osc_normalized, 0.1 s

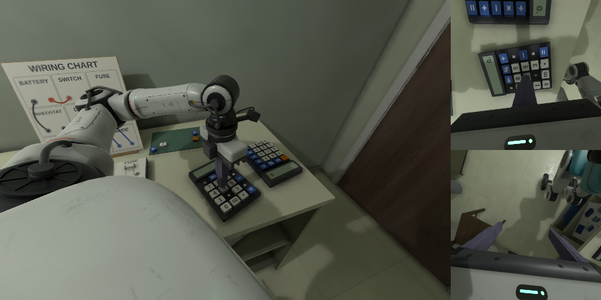R 300 -410 325, 0 0 -100, 0 100 0, 128. L 323 301 56, 0 0 -100, -8 -100 0, 0. Base. Head 49 40. Camera 126 64 436, 51 57 -64, 75 -66 0

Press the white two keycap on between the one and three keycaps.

[0.000, 0.000, 0.000, 0.000, 0.000, 0.000, -1.00, -0.007, 0.077, 0.028, 0.000, 0.000, -0.021, 0.59, 0.000, 0.000, 0.000, 0.000, 0.000]
